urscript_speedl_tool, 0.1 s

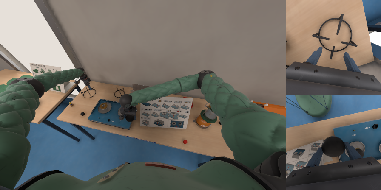R -99 685 360, 0 100 -1, -98 1 18, 71. L -607 771 780, 1 100 0, -61 1 79, 70. Base. Head -4 49. Camera 858, 0 76 65, 100 0 0

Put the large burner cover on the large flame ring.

speedl(in_tool([-0.067, 0.272, 0.014, 0.00, 0.00, 0.00]), a=5) # right
rq_move(113) # right
speedl(in_tool([0.003, -0.002, -0.003, 0.00, 0.00, 0.00]), a=5) # left
rq_move(93) # left
set_base([0.000, 0.000, 0.00])
set_head([0.00, 0.00])
